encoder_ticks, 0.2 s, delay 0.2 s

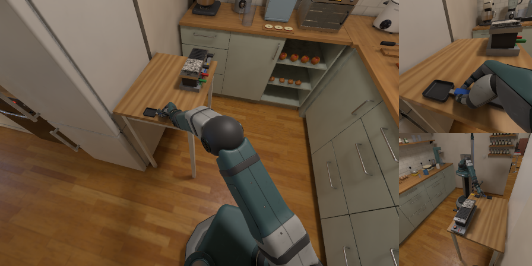R joints -63 60 77 -14 61, 380 710 20, -24 70 -67, 95 32 0, 5, tips 15 32 124, 16 59 125, 7 43 68. Torso joints 639. Base. Head 33 56. Camera 0 212 698, 47 30 -83, 54 -84 0
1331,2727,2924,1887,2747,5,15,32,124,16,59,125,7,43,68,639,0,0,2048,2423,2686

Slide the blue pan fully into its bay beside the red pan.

1332,2704,2940,1891,2753,0,17,50,118,19,40,118,6,43,65,639,0,0,2048,2422,2686
